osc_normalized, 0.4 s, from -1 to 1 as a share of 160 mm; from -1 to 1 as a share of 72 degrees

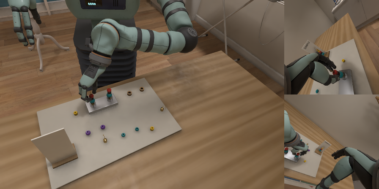R 435 -171 1134, 0 0 -100, 100 0 0, 81, tips 13 -10 103, 18 89 104, 3 90 105. L 492 -51 935, 0 0 -100, -82 57 0, 19, tips 13 -24 105, 20 -55 106, 6 -56 106. Camera 895 31 1401, -63 14 -76, 13 99 8

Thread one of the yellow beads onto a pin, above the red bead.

[0.000, 0.000, 0.000, 0.000, 0.000, 0.000, -1.00, 0.000, 0.000, 0.000, 0.000, 0.000, 0.000, 0.000, 0.000, 0.000, -0.033, -0.084, 0.048, 0.000, 0.000, 0.000, 0.37, -0.001, 0.018, -0.001, 0.000, -0.019, 0.000, 0.000, -0.007, 0.000]
